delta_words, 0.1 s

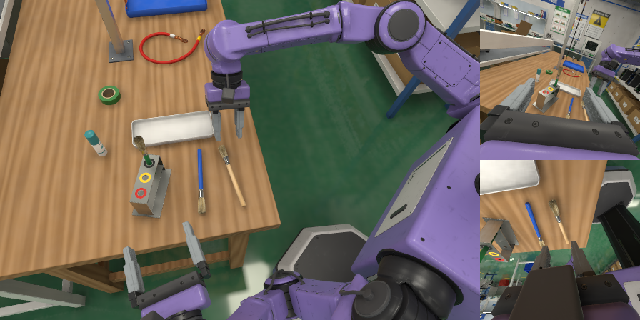R -9 622 421, 3 89 -45, 97 8 22, 43. L -119 526 129, -38 7 92, 92 -12 38, 94. Camera 750, 3 87 49, 100 -3 0

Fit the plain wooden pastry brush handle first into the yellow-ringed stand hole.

R left 6 down 27 near 6 tipaway 3 ccw 7 tipright 4 L right 0 tipaway 0
